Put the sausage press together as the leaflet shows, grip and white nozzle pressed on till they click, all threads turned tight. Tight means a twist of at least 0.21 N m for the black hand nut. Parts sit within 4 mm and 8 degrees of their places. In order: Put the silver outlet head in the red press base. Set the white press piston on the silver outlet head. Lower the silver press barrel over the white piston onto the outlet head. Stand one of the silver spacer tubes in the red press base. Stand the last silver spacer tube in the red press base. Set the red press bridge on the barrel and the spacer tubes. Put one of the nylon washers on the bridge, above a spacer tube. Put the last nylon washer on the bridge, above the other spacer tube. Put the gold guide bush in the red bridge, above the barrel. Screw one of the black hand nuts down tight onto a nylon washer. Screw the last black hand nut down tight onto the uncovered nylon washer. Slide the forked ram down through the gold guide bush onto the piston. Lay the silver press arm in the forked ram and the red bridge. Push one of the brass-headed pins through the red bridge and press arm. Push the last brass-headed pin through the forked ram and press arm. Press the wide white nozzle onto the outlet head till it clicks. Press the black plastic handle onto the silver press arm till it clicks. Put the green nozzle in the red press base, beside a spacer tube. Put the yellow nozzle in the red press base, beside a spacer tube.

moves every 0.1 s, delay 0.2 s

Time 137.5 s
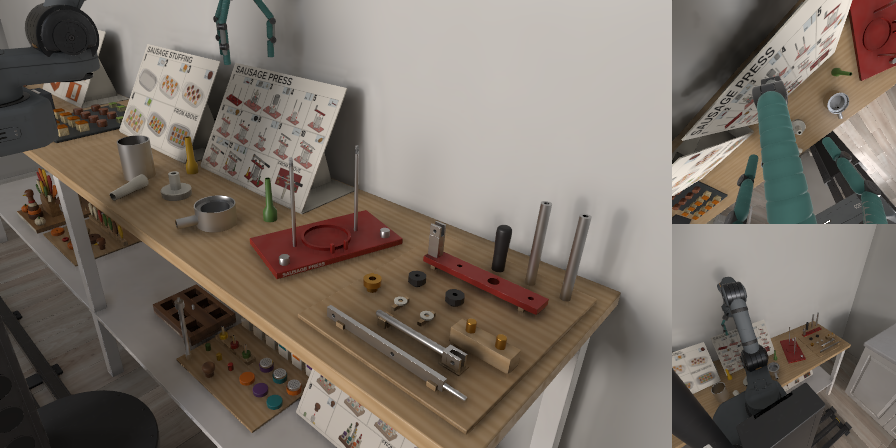C528 R443555569500600500572500430128e399470531

hold
B500505500
B500519500
B500534500
B500543500
B500541500
B500530500
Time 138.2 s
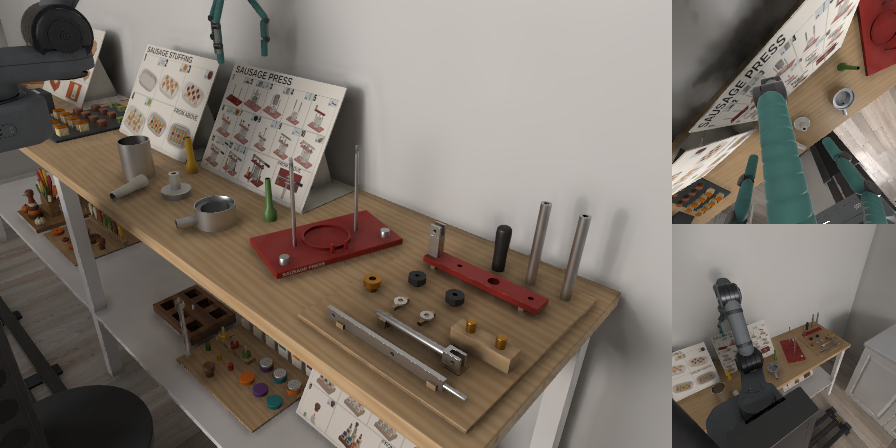C528 R434555578500600501572501430128e391470540

B500513500
hold
hold
hold
hold
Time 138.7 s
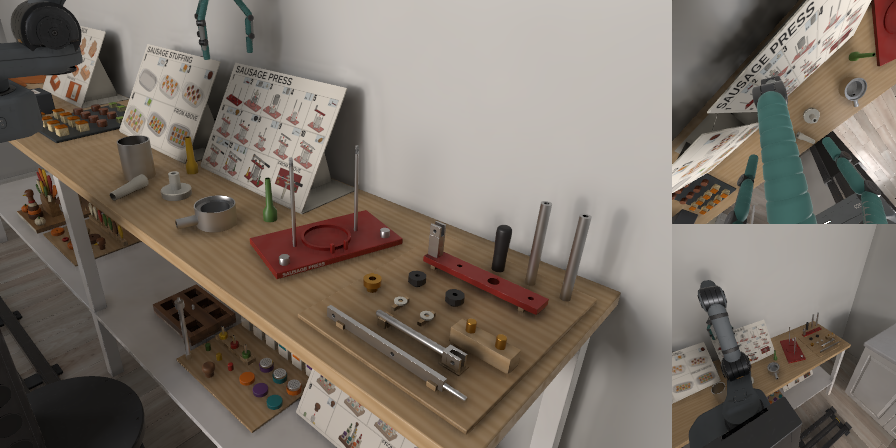C528 R429555583500600500571500430128e385470545

hold
hold
hold
hold
hold
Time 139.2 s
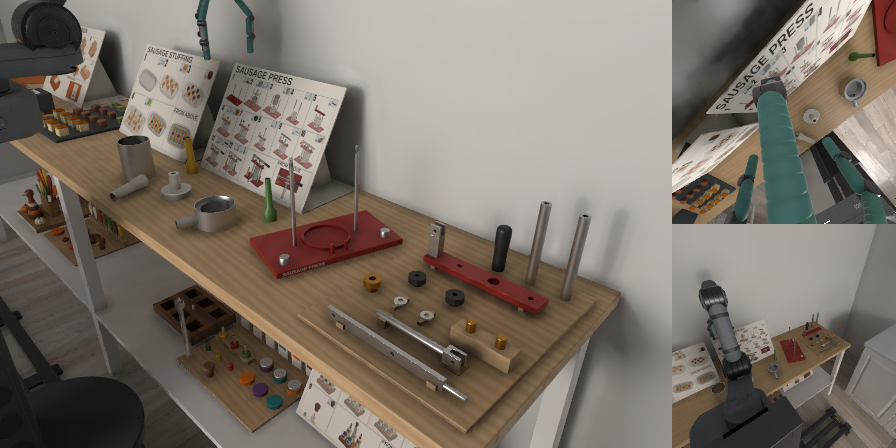C528 R429555583500600500572500430128e385470545

R500504491500499500480
R501508479500498500500
R502513465500497500500
R502517455500496500500
R502519450500495500500
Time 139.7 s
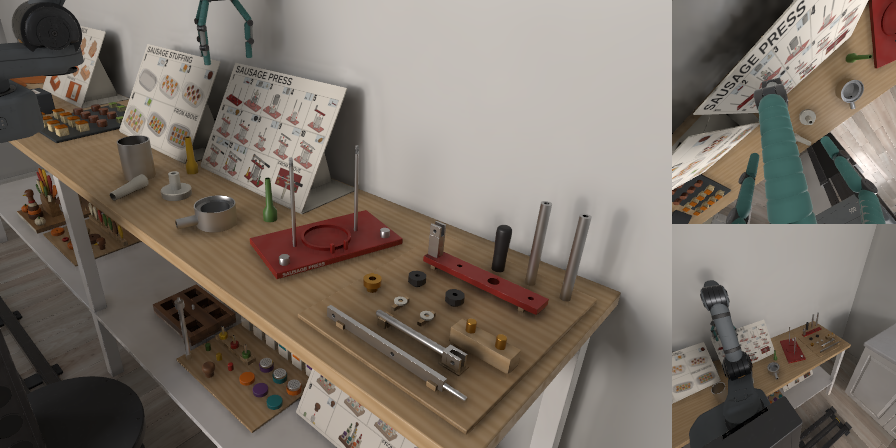C528 R429558575500600500574500432116e384468540

R502519449500495500500
R502519449500495501500
R502519449500495501500
R503519448499495500500
R503519449499495500500
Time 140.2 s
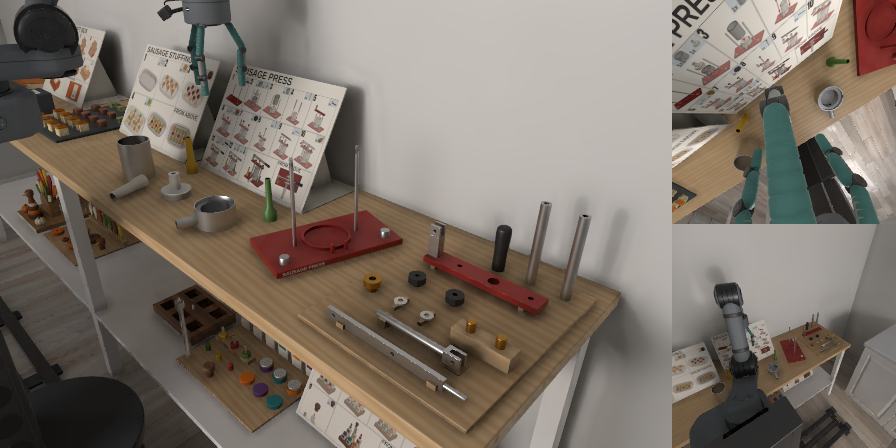C528 R431569547500600501580500440108e385465524

R502519449500495500500
R502520449500495500500
R502519451499495500500
R502517455499495500500
R502512467500497500500
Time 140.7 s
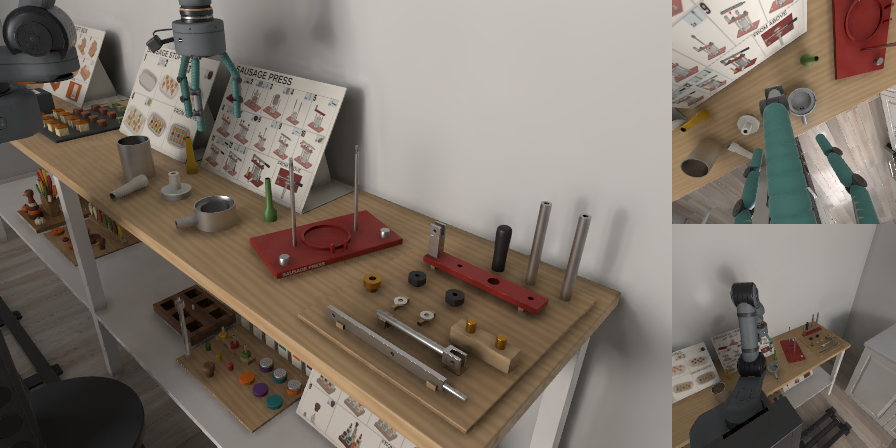C528 R433580519500600501586500448108e390466510

R501508478500498500500
R500504489499499500500
R500501497
hold
R500500500
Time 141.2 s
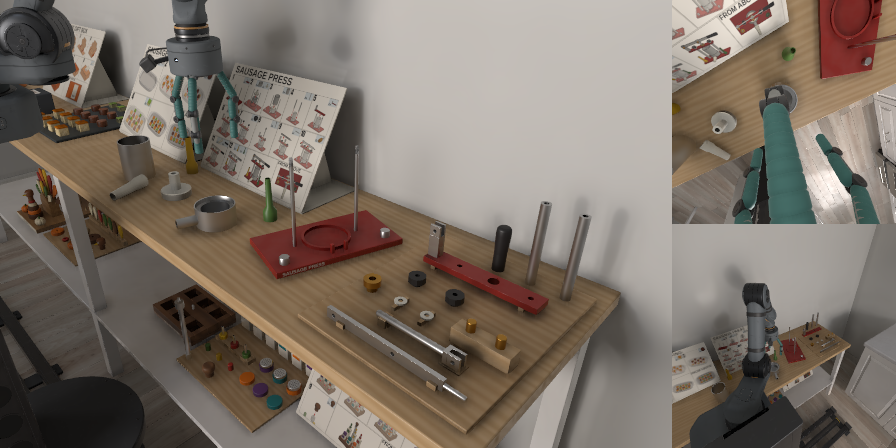C528 R433584509500600500588500452108e393467504

hold
R500504500e500504500
R500511500e500511500
R500517500e500518500
R500523500e501521500
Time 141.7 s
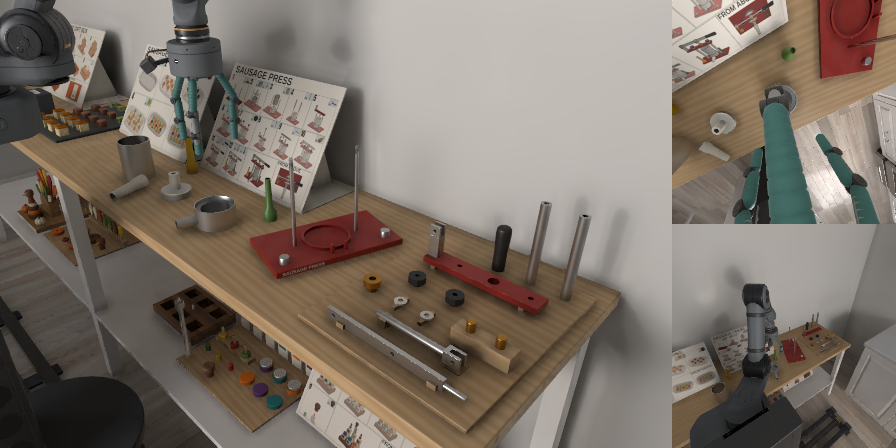C528 R433586508500600500588500452108e393469504

R500526500e503523500
R500525500e502522500
R500523500e501521500
R500520500e500520500
R500518500e499519500
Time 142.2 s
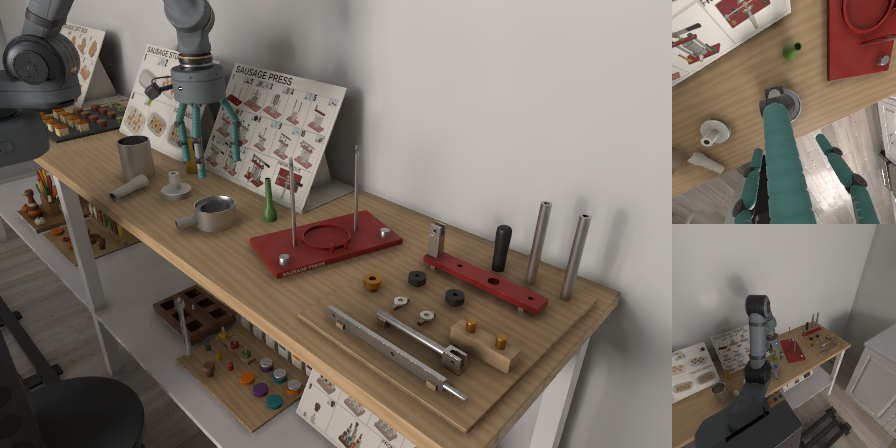C528 R433600508500600500588500452108e395481504

R500519500e499520500
R500520500e499520500
R500520500e499520500
R500518500e498519500
R500513500e495518499
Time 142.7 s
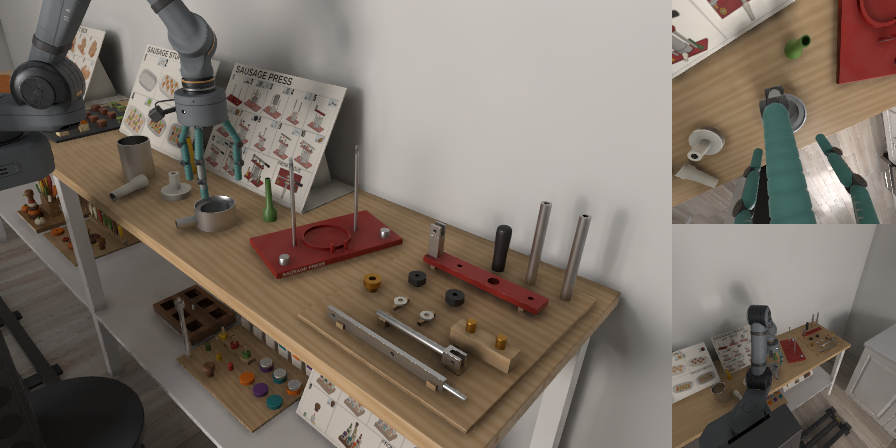C528 R433610508500600500588500452108e394492504

R500506500
hold
hold
hold
hold
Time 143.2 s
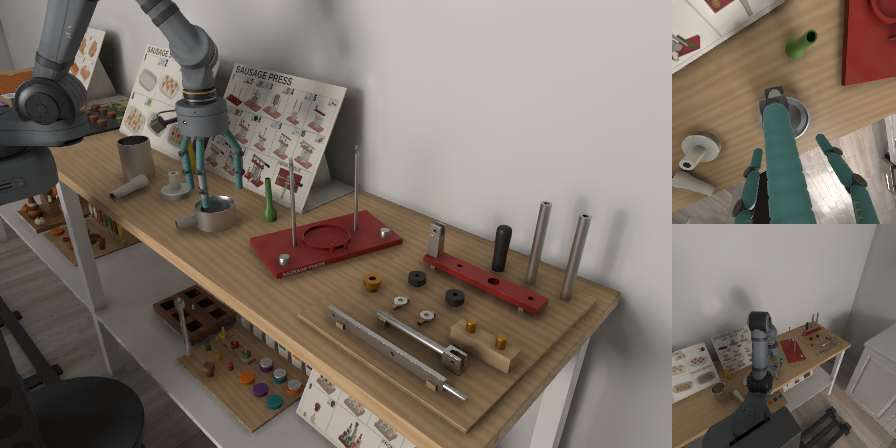C528 R433614508500600500588500452108e393497504

R501509500
R501518500
R501522499
R501522499
R501519499
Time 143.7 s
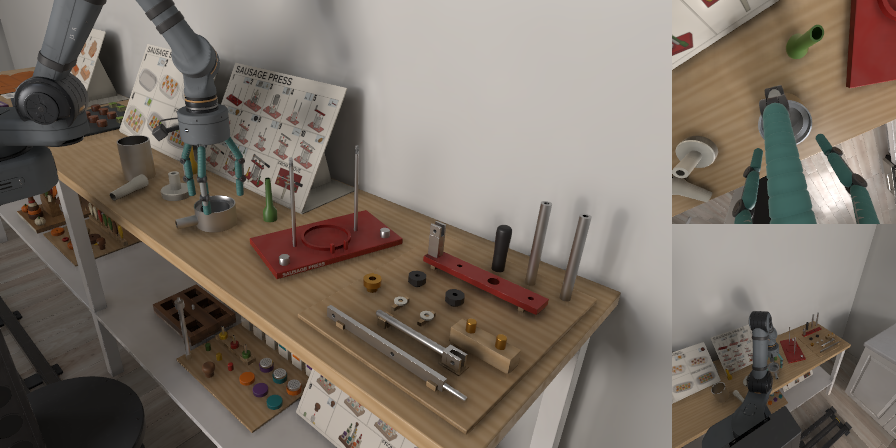C528 R434620508500600500588500452108e398499504

R500515500
R500508500
hold
R500500500
R500500500500500500460
